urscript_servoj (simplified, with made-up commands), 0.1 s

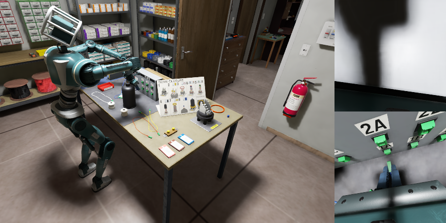R joints 97 25 -124 98 -122 57 98, 542 -124 77, 49 -6 -87, -15 -99 -1, 8. L joints 97 9 -124 59 -71 60 38, 598 77 101, 14 -2 -99, -14 -99 0, 8. Torso joints 417. Base. Camera -523 -1356 884, 65 53 -55, 65 -76 3
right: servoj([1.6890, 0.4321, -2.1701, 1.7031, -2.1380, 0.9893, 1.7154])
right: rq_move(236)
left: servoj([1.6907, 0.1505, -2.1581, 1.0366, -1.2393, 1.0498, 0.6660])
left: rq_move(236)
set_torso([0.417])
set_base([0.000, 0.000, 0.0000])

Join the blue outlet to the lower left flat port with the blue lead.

right: servoj([1.6857, 0.4302, -2.1700, 1.6922, -2.1321, 0.9837, 1.7065])
right: rq_move(255)
left: servoj([1.6748, 0.1328, -2.1533, 0.9839, -1.2484, 1.0290, 0.6452])
left: rq_move(255)
set_base([0.000, 0.000, -0.0002])
